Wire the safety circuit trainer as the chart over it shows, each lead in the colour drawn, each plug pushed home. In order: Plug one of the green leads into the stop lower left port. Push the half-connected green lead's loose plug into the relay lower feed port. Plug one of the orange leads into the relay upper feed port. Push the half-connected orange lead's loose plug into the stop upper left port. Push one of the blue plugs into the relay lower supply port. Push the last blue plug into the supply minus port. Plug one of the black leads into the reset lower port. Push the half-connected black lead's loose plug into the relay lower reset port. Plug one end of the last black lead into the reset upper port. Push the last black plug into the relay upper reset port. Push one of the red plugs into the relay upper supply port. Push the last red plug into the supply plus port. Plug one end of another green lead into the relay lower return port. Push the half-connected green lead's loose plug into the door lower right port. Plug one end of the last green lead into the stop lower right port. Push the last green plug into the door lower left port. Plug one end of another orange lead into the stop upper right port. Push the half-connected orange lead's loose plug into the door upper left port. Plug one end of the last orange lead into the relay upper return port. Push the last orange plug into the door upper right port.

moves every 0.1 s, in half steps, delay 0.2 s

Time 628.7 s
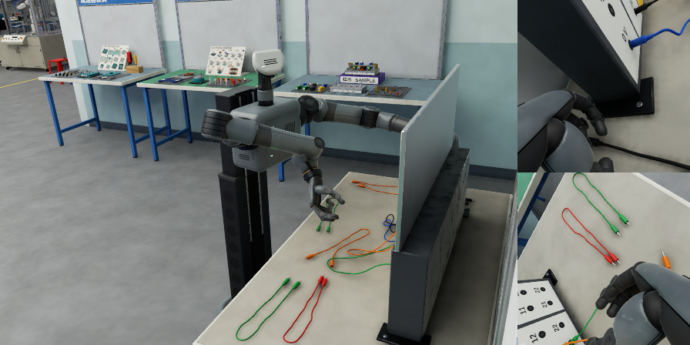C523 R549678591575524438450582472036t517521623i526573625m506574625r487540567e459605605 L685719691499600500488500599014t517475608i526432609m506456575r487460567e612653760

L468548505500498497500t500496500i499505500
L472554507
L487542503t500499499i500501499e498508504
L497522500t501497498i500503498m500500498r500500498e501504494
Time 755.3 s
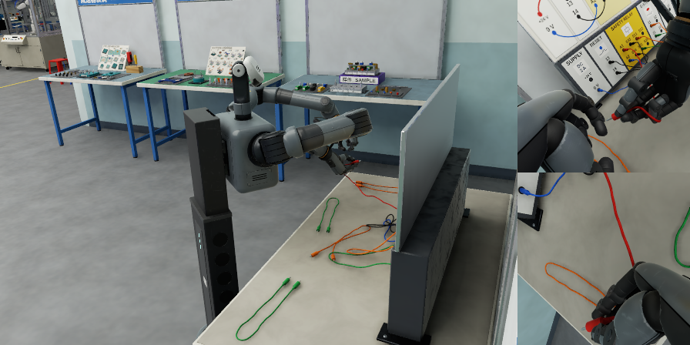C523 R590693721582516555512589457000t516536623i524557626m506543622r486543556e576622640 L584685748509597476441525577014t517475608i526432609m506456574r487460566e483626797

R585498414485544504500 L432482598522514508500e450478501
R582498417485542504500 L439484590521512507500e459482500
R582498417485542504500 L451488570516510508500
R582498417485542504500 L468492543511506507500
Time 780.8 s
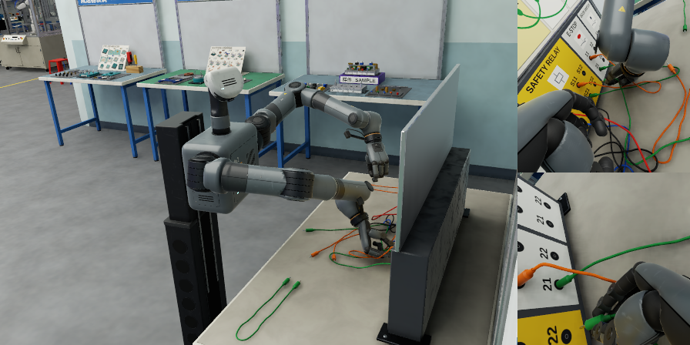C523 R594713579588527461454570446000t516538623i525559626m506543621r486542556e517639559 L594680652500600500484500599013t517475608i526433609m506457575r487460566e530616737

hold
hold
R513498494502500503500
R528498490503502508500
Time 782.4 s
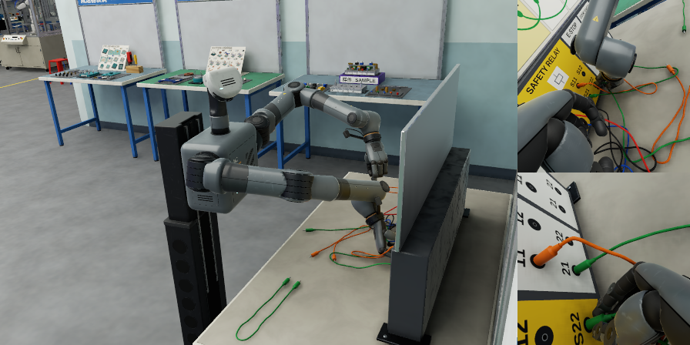C523 R605713574586534461450569448000t516538622i525559626m506543622r486542556e518642562 L594680652501600500484500599013t517475608i526433609m506457575r487460566e530616737

R514498489t505529487i498480492r500501500 L493504495501514502500
R510498490t504521491i499484493m500497497r500500502 L481508495501530502500
R505500493t502501499i500499498m500514503r500499505 L467510493500546500500
R498500497t501484501i501511498m500526504r500498509 L455510492498558501500
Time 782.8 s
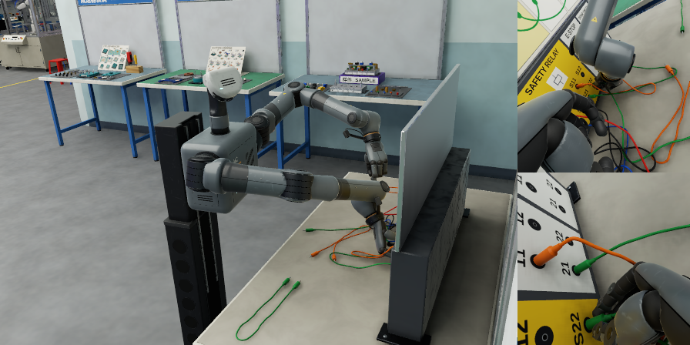C523 R605713574586534461450569448000t516538622i525559626m506543622r486542556e518642562 L593680652501600500485500599013t517475608i526433609m506457575r487460566e530617737

R490500500t501481501i501513499m500522503r500498508 L447512491500566503500e519500485
R481500508t501481501i501513499m500518500r500499507 L444514491501568502500
R464498519t500492500i501506500r500500505 L444514491500566500500
R450494530t500498500i500501500m500505500 L444518494501566502500
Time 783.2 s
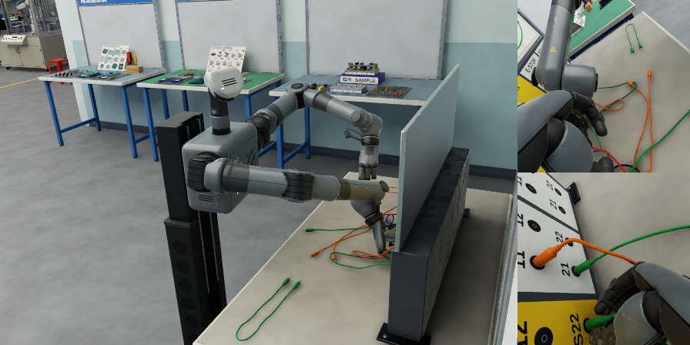C523 R604713574586533461450569448022t517527623i525568624m506565625r487540564e518641561 L584683651500600500528500596013t517475608i526433609m506457575r487460566e533617735

R441480529t500501500r500500501 L444518494501568502500
R437464520r500500499 L444522494501568502500
R436452487503500498500r500500498 L445524492500566500500
R437448456505500496500 L445524492500564500500
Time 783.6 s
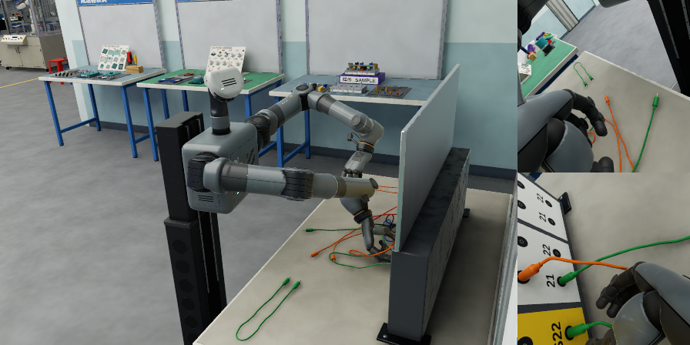C523 R594711579586533462450569448037t517520623i526573624m506573624r487540569e517638558 L572686649500600500571500571013t517475608i526433609m506457575r487460566e538619731

R437448430505500493500 L444526491501566502500e529510469
R437450417505500493500 L444528491501566502500e529510466
R439452410507502492500 L444530491501566502500e529516466
R440452412507502492500 L444532494500566500500e526518469
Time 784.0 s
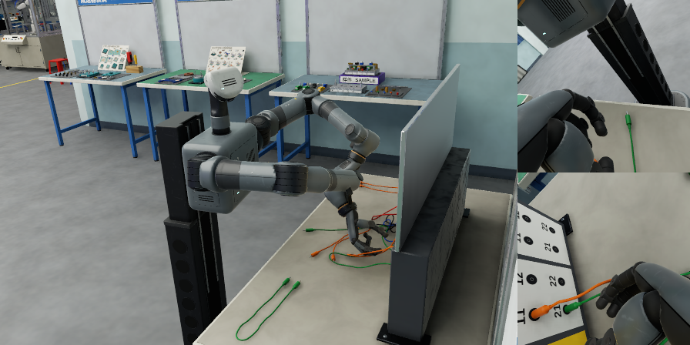C523 R581701572587531463453572449037t517520623i526573624m506573625r487540567e511628544 L560692648500600500596500529013t517475608i526433609m506457575r487460566e543622726

R439450413505500493500 L444536494500566500500e529520462
R437452415505500493500 L444538494500566500500e527520463
R439452413505500493500 L445538492500566500500e528522455
R440454415505500493500 L444540494500566500500
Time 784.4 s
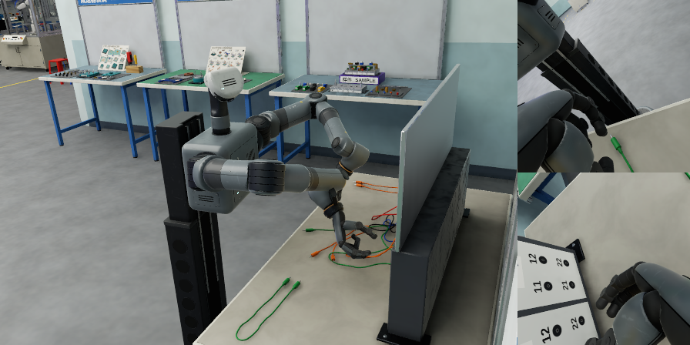C523 R569692556589529464456577453037t517520623i526573624m506573625r487540567e493617526 L550698647500600500599500486013t517475608i526433609m506457575r487460566e549626718

R445458424503500495500 L445542492502566499500
R455464436503500495500 L445544495502566499500
R472478458e430486486 L445546495500566500500
R488490482 L449546494500562500500
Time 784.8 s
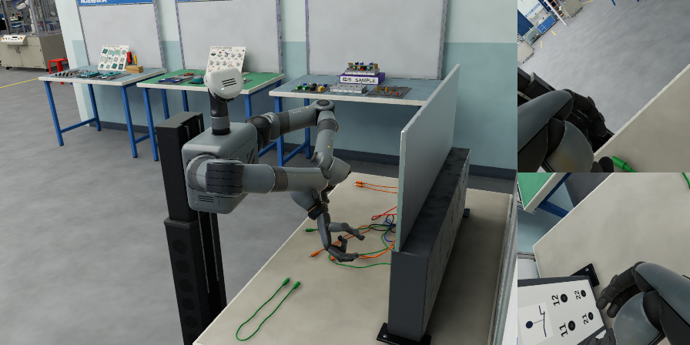C523 R556682538590526466461581456037t517520623i526573624m506573625r487540567e468611514 L538706645500600500580500440013t517475608i526433609m506457575r487460566e555631709

L458540495500552500500
R502500499 L470528498498536501500
L484512500500518500500
L494504499500506500500
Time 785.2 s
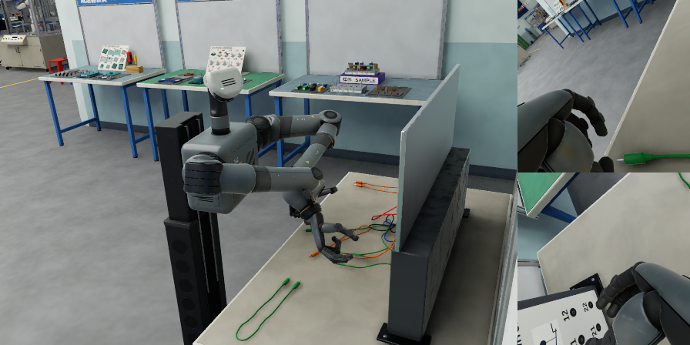C523 R550678531591525467462582457037t517520623i526573624m506573625r487540567e458610512 L526717644500600500540500409013t517475608i526433609m506457575r487460566e559640697

Le502492496
hold
hold
L518520501
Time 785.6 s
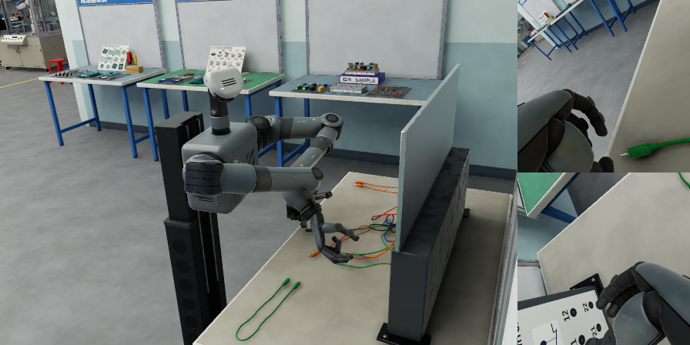C523 R550678531591525466462582457037t517520623i526573624m506573625r487540567e458610512 L523719644500600500532500405013t517475608i526433609m506457575r487460566e559641695

L534542501
L528548500
L513538500
L503522500499502498500
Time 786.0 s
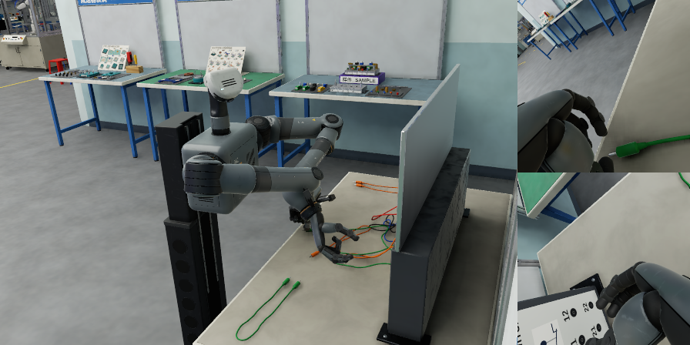C523 R550678531591524466462582457037t517520623i526573624m506573625r487540567e458610512 L527723644500600500533500405013t517475608i526433609m506457575r487460566e559642695

hold
Li500499501
hold
Lt500499501i500502501
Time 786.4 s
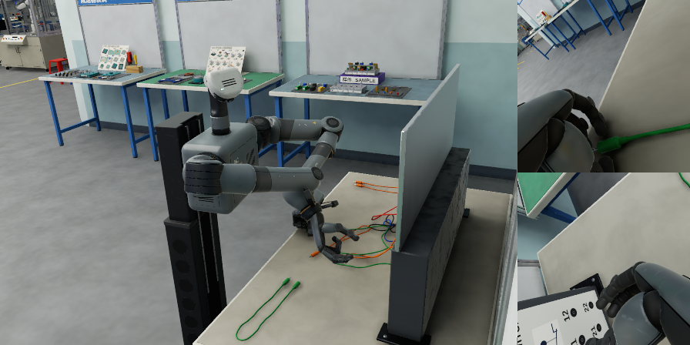C523 R550678531591524466462582457037t517520623i526573624m506573625r487540567e458610512 L529728644500600500532500405013t518474607i526433608m506457575r487460566e559645694

Lt500496501i500504501
L498504501
Li500505500
Lt500498500i500505500
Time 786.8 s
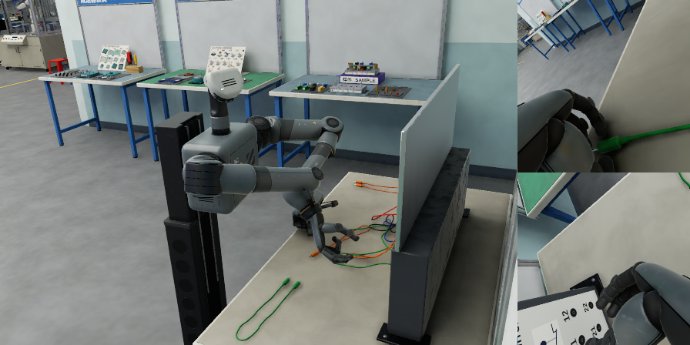C523 R550678531591524466462582457037t517520623i526573624m506573625r487540567e458610512 L529728644500600500532500405011t518473607i526435609m506457575r487460566e559645694

Li500505500
Lt500498500i500504500
Lt500498501i500504501
Lt499497501i499504501
